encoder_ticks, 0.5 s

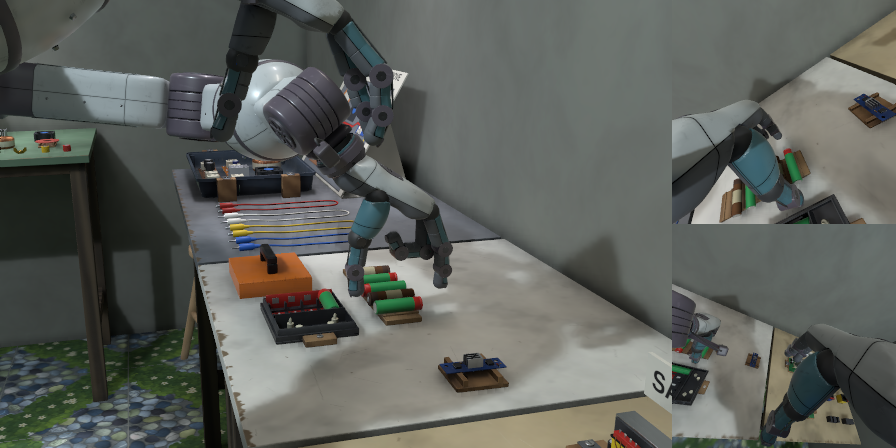R joints 122 56 -58 106 -111 93 -137, 776 -293 292, 0 0 -100, 100 0 0, 119, tips 21 -14 152, 30 130 154, 6 130 155. L joints 117 17 -80 84 45 -90 80, 887 -61 54, 0 -1 -100, -96 -27 0, 65, tips 21 0 153, 21 -116 154, 8 -54 93. Torso joints 292. Camera 835 -1022 395, -3 96 -27, 100 3 -1
3439,2687,1385,3253,782,3101,491,119,21,-14,152,30,130,154,6,130,155,3379,2242,1133,3008,2557,1027,2960,65,21,0,153,21,-116,154,8,-54,93,292

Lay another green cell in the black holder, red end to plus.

3439,2687,1385,3253,782,3101,491,119,21,-14,152,30,130,154,6,130,155,3365,2242,1129,3008,2545,1035,2965,51,22,-10,153,21,-105,154,8,-54,93,292
